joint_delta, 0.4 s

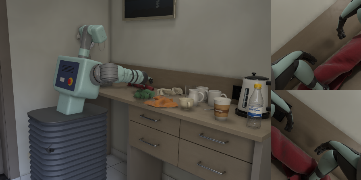R joints 93 18 -70 55 30 -56 101, 761 64 872, 48 20 -85, 87 -1 49, 71, tips 11 -7 101, 18 77 106, 4 77 106. L joints 73 51 -52 79 40 -46 74, 761 199 870, 46 -16 -87, -89 1 -47, 69, tips 12 4 102, 18 -78 105, 4 -77 105. Torso joints 146. Base. Camera -797 -1386 1259, 68 70 -20, 72 -70 2

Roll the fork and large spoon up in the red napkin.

R493513507542499468513504t498496499i500500500m500500500 L491515508535500479515501t500500501i500500500m500499500 B500500500
